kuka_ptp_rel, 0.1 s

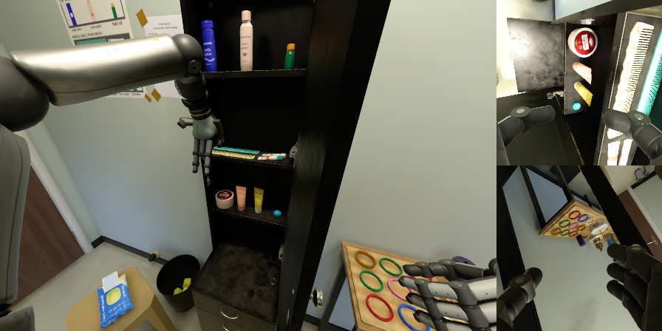R joints 19 83 18 137 -61 41 21, 376 -188 558, 17 80 -58, -85 41 32, 71, tips 0 -50 145, 23 38 147, 0 38 147, -23 38 147. L joints 145 34 -127 78 -79 32 -54, 637 301 636, 36 -3 -93, 93 -5 36, 47, tips 0 33 129, 23 -99 133, 0 -31 130, -23 -100 132. Torso joints 690. Base. Head 17 25. Camera 141 26 847, 86 27 -43, 30 -95 0

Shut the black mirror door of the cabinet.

R: PTP_REL {A1 -1.16, A2 -1.14, A3 -2.82, A4 -0.42, A5 3.13, A6 -0.72, A7 -3.72}
R: GRIP(51.2)
R: SET_thumb({thumb_x 0.0, thumb_y 2.5, thumb_z 0.0})
R: SET_index({index_x 0.0, index_y -3.5, index_z 0.1})
R: SET_middle({middle_x 0.0, middle_y -3.5, middle_z 0.1})
R: SET_ring({ring_x 0.0, ring_y -3.5, ring_z 0.1})
L: PTP_REL {A1 0.82, A2 4.18, A3 -0.15, A4 3.95, A5 0.19, A6 -1.29, A7 0.62}
L: GRIP(47.2)
L: SET_ring({ring_x 0.0, ring_y 0.0, ring_z -1.0})
